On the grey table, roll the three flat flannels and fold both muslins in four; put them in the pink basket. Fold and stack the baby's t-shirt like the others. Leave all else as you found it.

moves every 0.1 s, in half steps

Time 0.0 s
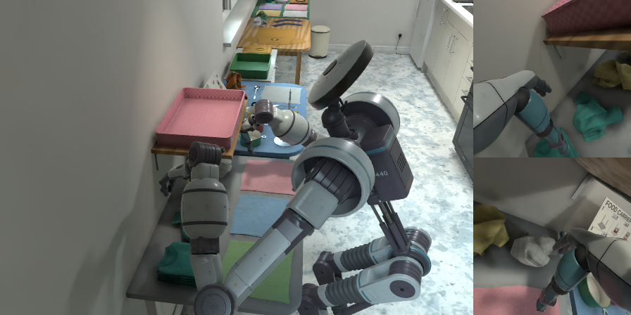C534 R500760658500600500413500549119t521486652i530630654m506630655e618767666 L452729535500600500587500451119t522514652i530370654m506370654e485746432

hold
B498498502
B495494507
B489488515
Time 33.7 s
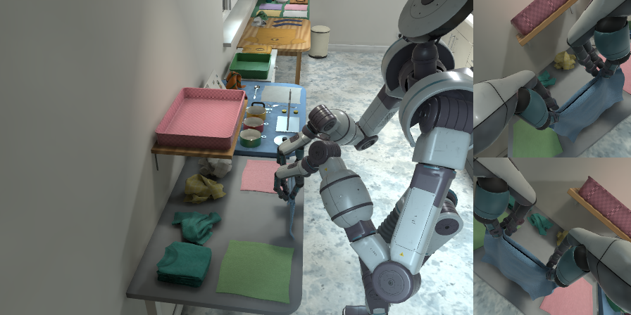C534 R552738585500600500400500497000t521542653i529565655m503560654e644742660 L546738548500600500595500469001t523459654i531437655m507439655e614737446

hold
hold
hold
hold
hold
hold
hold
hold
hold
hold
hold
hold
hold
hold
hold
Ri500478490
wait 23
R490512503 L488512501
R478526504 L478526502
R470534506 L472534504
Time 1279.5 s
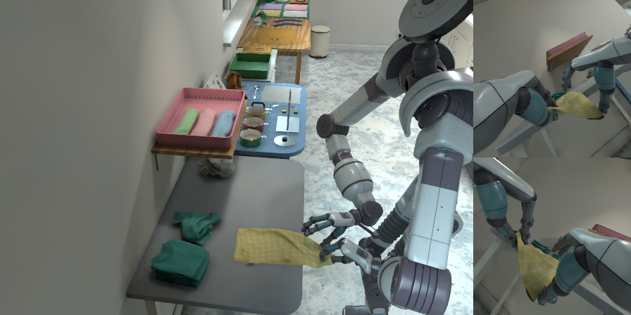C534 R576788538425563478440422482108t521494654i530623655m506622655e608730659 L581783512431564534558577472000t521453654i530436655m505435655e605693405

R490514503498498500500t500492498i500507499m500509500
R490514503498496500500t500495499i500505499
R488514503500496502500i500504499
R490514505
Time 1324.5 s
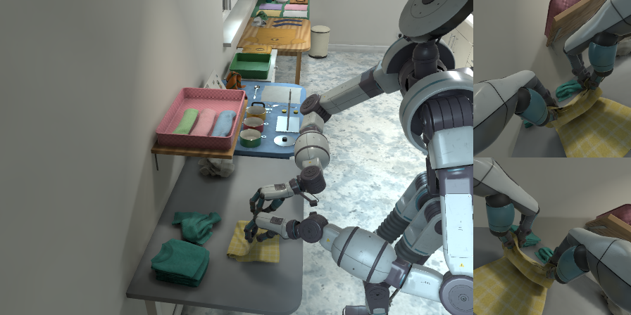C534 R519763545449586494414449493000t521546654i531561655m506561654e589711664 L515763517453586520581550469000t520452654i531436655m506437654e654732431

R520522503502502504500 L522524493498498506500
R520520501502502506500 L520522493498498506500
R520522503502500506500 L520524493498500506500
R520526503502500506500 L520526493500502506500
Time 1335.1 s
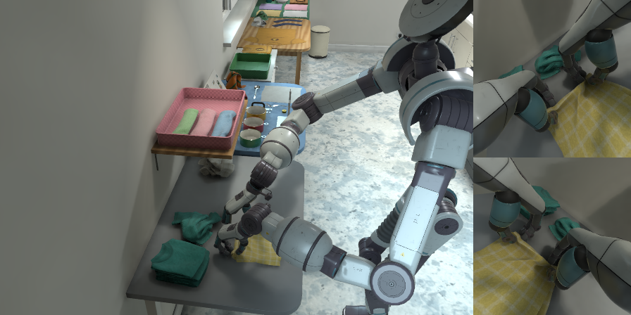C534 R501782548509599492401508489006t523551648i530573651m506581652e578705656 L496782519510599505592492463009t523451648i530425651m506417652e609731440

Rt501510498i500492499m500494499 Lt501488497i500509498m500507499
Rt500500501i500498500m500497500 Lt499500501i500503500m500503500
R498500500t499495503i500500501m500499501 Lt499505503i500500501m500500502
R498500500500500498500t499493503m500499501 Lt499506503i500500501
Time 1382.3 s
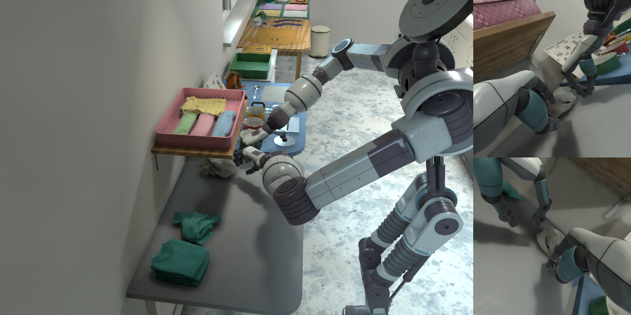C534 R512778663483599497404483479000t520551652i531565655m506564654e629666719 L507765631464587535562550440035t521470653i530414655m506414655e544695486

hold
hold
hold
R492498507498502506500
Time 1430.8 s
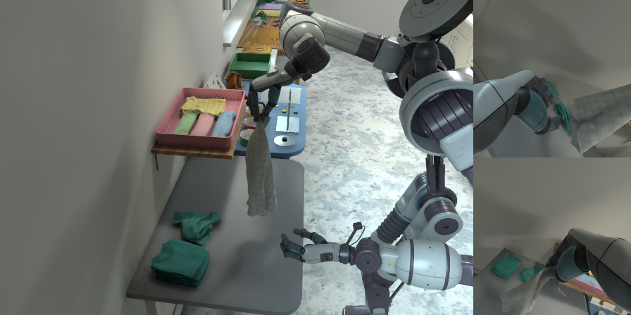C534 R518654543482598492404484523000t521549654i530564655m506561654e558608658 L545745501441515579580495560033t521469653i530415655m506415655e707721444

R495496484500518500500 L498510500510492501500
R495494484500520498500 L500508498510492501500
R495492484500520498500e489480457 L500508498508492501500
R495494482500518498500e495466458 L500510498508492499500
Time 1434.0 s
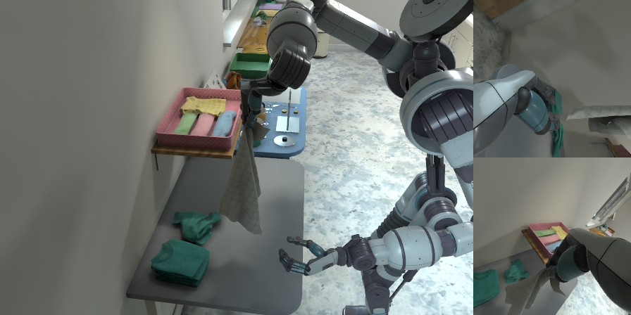C534 R509647522486599505458489590000t521549654i530564655m506561653e557580603 L542756498417483552555467577033t521469653i530415655m506415655e712736498

hold
hold
hold
hold
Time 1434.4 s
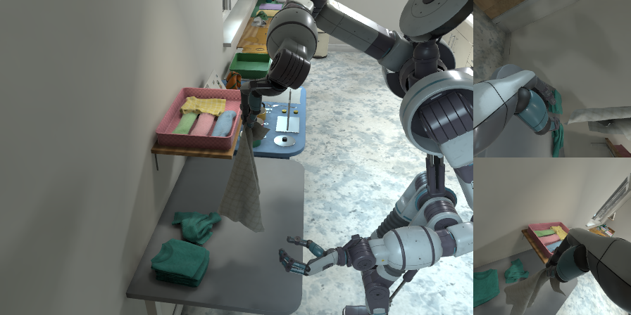C534 R509647522486599505458489590000t521549654i530564655m506561653e557580603 L542756498417483552555467577033t521469653i530415655m506415655e712736498

hold
hold
hold
hold
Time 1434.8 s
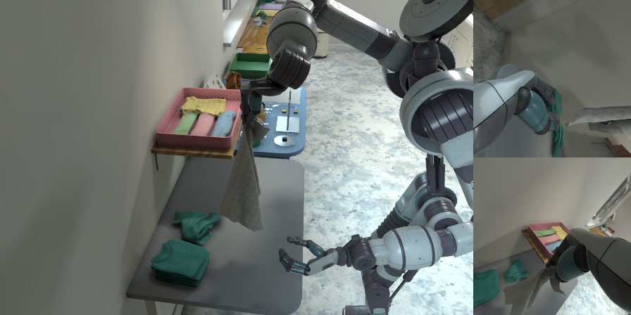C534 R509647522486599505458489590000t521549654i530564655m506561653e557580603 L542756498417483552555467577033t521469653i530415655m506415655e712736498

hold
hold
hold
hold
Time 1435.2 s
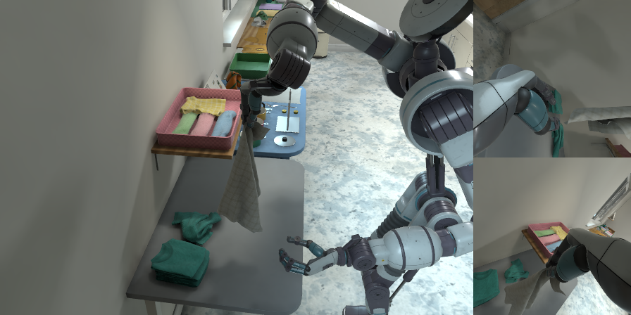C534 R509647522486599505458489590000t521549654i530564655m506561653e557580603 L542756498417483552555467577033t521469653i530415655m506415655e712736498

hold
hold
hold
hold
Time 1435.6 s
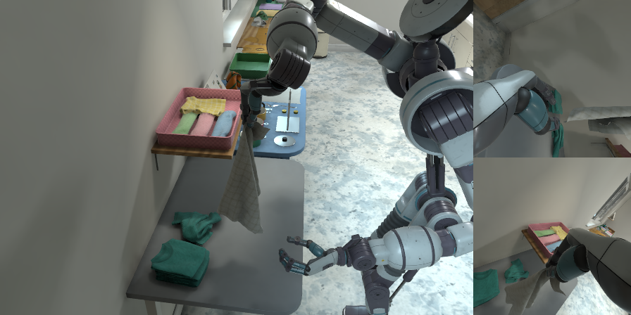C534 R509647522486599505458489590000t521549654i530564655m506561653e557580603 L542756498417483552555467577033t521469653i530415655m506415655e712736498

hold
hold
hold
hold
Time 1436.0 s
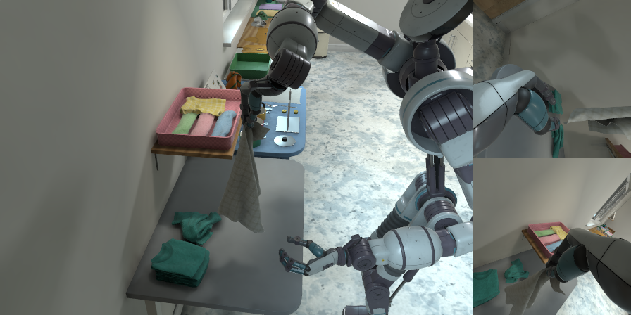C534 R509647522486599505458489590000t521549654i530564655m506561653e557580603 L542756498417483552555467577033t521469653i530415655m506415655e712736498

hold
hold
hold
hold
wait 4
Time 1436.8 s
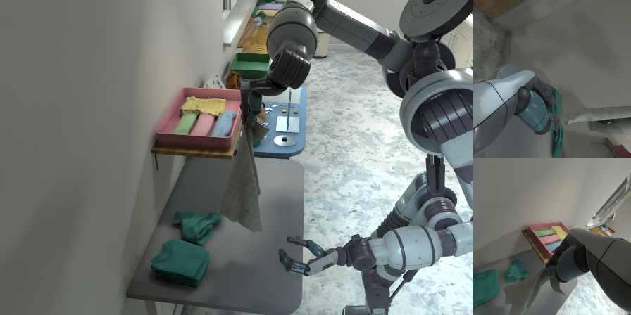C534 R509647522486599505458489590000t521549654i530564655m506561653e557580603 L542756498417483552555467577033t521469653i530415655m506415655e712736498

Le501500492
hold
hold
Le499500488
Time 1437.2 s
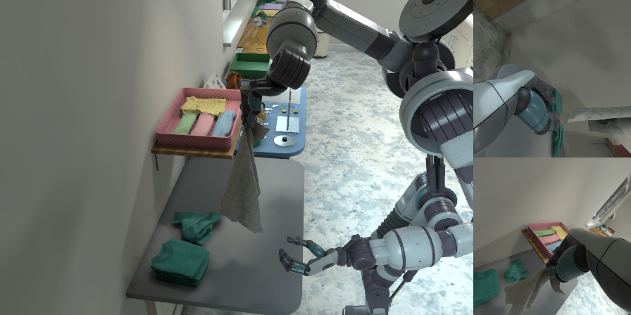C534 R509647522486599505458489590000t521549654i530564655m506561653e556580603 L542756498417483552555467577033t521469653i530415655m506415655e713736497

hold
Le501498486
hold
Le501498486
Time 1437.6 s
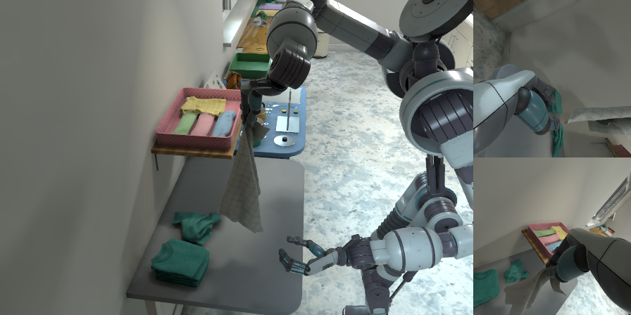C534 R509647522486599505458489590000t521549654i530564655m506561653e557580603 L542756498417482552555467577033t521469653i530415655m506415655e712736495

hold
Le501500486
Le499500484
Le501498482
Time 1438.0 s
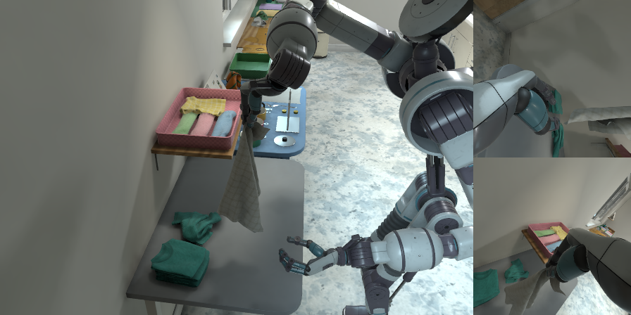C534 R509647522486599505458489590000t521549654i530564655m506561653e556580603 L542756498417483552555467577033t521469653i530415655m506415655e713736492

Le499498482
Le499498482
Le498498478
Le498498476
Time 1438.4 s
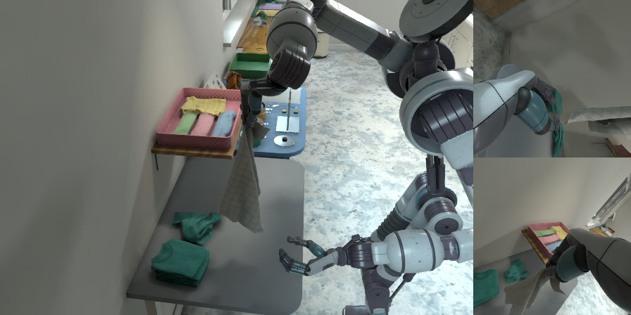C534 R509647522486599505458489590000t521549654i530564655m506561653e556580603 L542756498416483552555467577033t521469653i530415655m506415655e712735488

Le498498472
L500500500e498496468
Le495496460
Le493494454
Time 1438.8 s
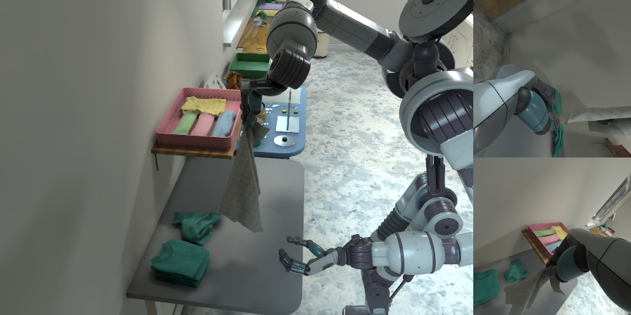C534 R509647522486599505458489590000t521549654i530564655m506561653e557580603 L542756498417482552555467577033t521469653i530415655m506415655e711735482

Le492492446
L498498500e488492439
Le483490433
Le479488427
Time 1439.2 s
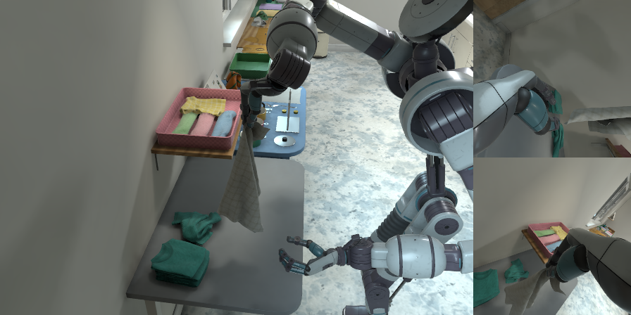C534 R509647522486599505458489590000t521549654i530564655m506561653e556580603 L542756498416483552555467577033t521469653i530415655m506415655e709733470

Lt500499500i500501500m500501500e475486426
L494504506498498502500t500498500e475498458
L485506513496494506500t501493499i500504499m500503499e476514498
R500498500 L479504517497490508500t501500500i500501500m500501500e478524524
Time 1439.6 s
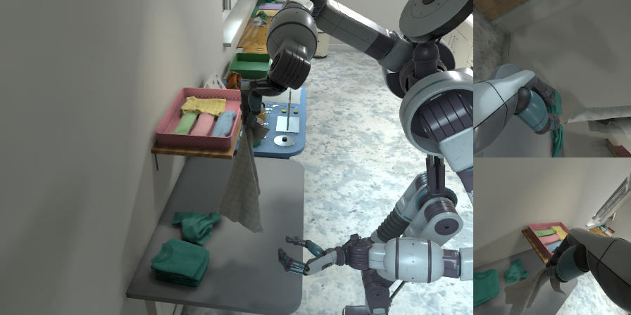C534 R509647522486599505458489590000t521549654i530564655m506561653e556580603 L541757499416482551554468578029t521466653i530417654m506417654e704733461

L479504521495490510500t500501500e474526530
L481508519495490508500e476524530
L481506519495490508500
L481506517497490508500
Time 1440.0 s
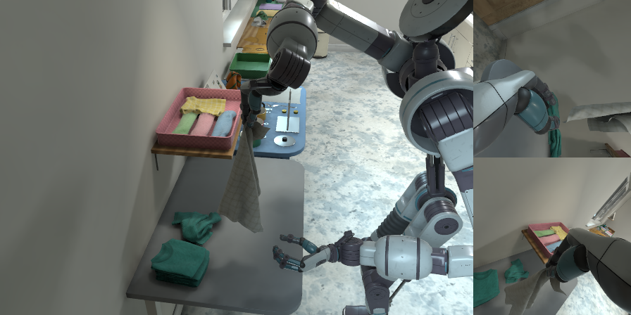C534 R509647522486599505458489590000t521549654i530564655m506561653e557580603 L537758503413478545550475583029t522467653i530417655m506417655e699738467

L479506517497490508500
L479508517495490508500e467522518
L479506519495490508500e463520509
L479506517495492508500e460518503
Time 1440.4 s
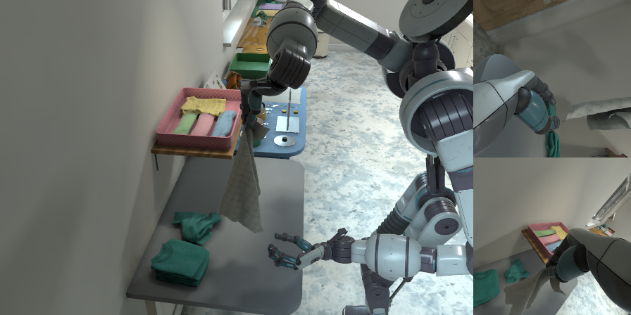C534 R509647522486599505458489590000t521549654i530564655m506561653e556580603 L532759506412474540545481587029t522467653i530417655m506417655e693742471

L479506517497492510500e460518507
L481508517497490510500e458518507
L481506517495490508500e461516509
L487502513e472510506
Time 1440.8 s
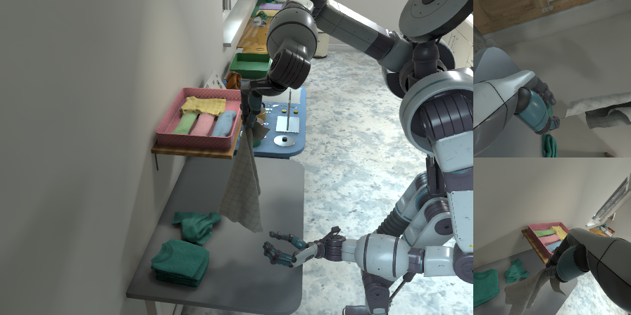C534 R509647522486599505458489590000t521549654i530564655m506561653e556580603 L528760510411470535540486591030t522467653i530417655m506417655e684746473

Le488504501
L502502502500500500500
hold
hold
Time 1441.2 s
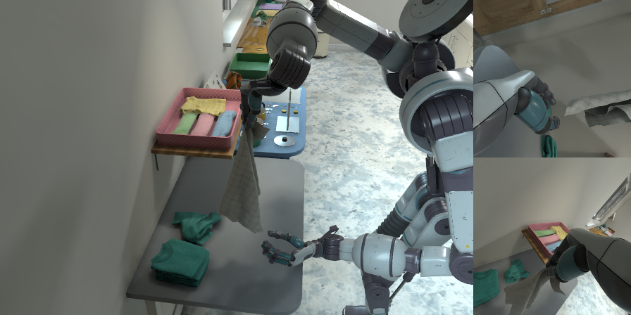C534 R509647522486599505458489590000t521549654i530564655m506561653e556580603 L528760510411469534539487591030t522467653i530417655m506417655e683746473

hold
hold
hold
hold
L494500502500498502500i500501500m500501500
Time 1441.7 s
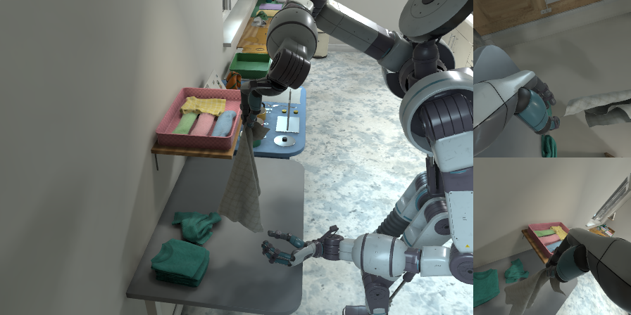C534 R509647522486599505458489590000t521549654i530564655m506561653e556580603 L528760510411469534539487591029t522467653i530417655m506417655e683746473

L488498505498496502500t500496499i500503499m500502499
L484498507496496502500t500499500i500501500m500501500e480508505
L484498507496496502500t500496500i500502500m500501500e474506494
L484498507496496502500t500493499i500504499m500502499e471506490
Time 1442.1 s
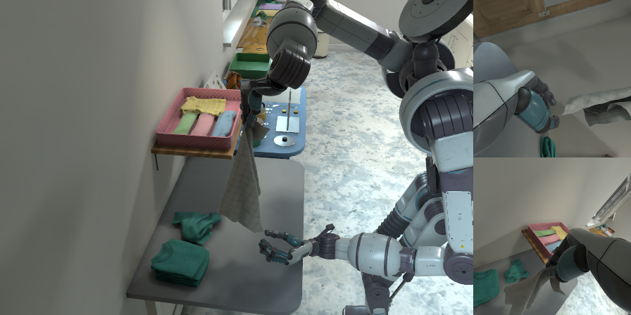C534 R509647522486599505458489590000t521549654i530564655m506561653e556580603 L525759512411468532537490592024t522464653i530420654m506418654e679748474

L484496507496496502500t500502500i500499500m500499500e472506494
L484498507498498502500t500504501
L484498507498498504500
L484498507496496504500
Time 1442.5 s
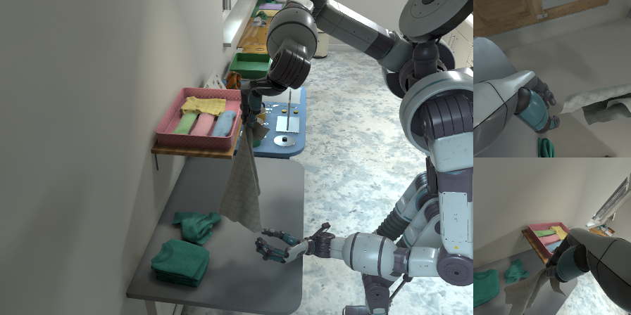C534 R509647522486599505458489590000t521549654i530564655m506561653e556580603 L522759513411467531535492593028t522466653i530418654m506418654e674749474

L484498507496496502500
L486498507496496502500
L486498507498496502500t500499500i500501500m500501500
L488492505
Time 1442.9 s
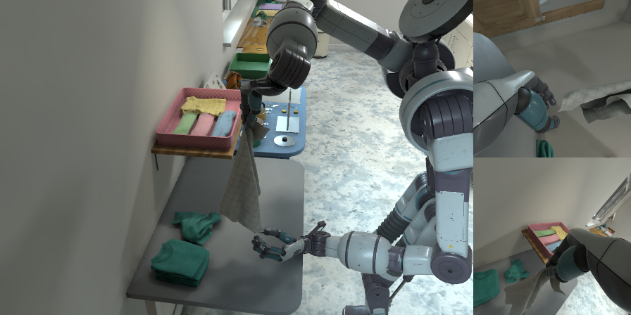C534 R509647522486599505458489590000t521549654i530564655m506561653e556580603 L519758515411466529533495594027t522466653i530419654m506418654e671750477

L492488503
L496488500
L496488500
L496486500e493500490
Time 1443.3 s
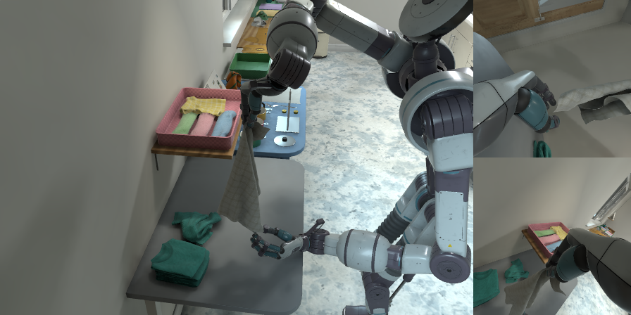C534 R509647522486599505458489590000t521549654i530564655m506561653e556580603 L518756515411466529532495594026t522465653i530419654m506418654e671751478

L494484502e489498483
L494486502
R500500500 L494486502
L496488502
